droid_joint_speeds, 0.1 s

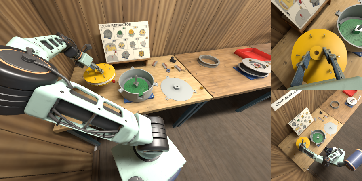R joints -59 46 -66 87 17 57 58, 607 46 1036, 25 -42 -87, -86 -52 1, 53. Torso joints 330. Base. Camera -14 95 1461, 54 -34 -77, -52 -85 0

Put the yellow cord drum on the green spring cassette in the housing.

[0.15, 0.23, -0.51, -0.09, 0.23, 0.73, 0.54, 0.70, 0.007, 0.000, 0.000, 0.00]
